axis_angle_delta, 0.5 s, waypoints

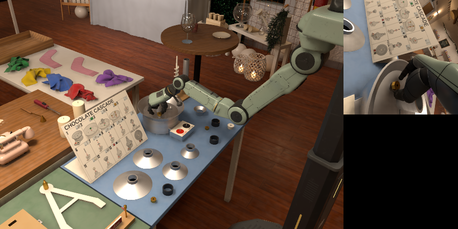R 759 159 121, 26 -22 -94, 64 77 0, 20, tips 16 28 149, 20 80 150, 8 53 89, -13 48 80. Base. Camera -353 1136 1113, 59 -58 -56, -69 -73 3

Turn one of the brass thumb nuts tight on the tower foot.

position: -3.4 0.7 0.1; rotation: 0.88 -0.47 0.03 0.3; gripper: 1.3; thumb: 0.5 0.6 -0.1; index: 0.0 0.1 0.0; middle: 0.0 0.0 -0.1; ring: 0.0 0.0 0.0
base: 0.0 0.0 0.1
